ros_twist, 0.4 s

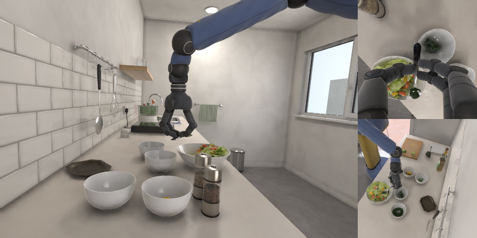R 668 -770 144, -4 -7 -100, 88 -48 -1, 2, tips 0 -15 159, 15 10 160, -15 9 160. Camera 729 -27 291, -8 -99 -10, -100 8 5

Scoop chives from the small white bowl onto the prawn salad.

twist: {linear: {x: -0.058, y: 0.016, z: 0.039}, angular: {x: 0.18, y: -0.38, z: -0.03}}
gripper: {position: 0.000}
thumb: {thumb_x: 0.000, thumb_y: 0.000, thumb_z: 0.000}
index: {index_x: 0.000, index_y: 0.000, index_z: 0.000}
middle: {middle_x: 0.000, middle_y: 0.000, middle_z: 0.000}
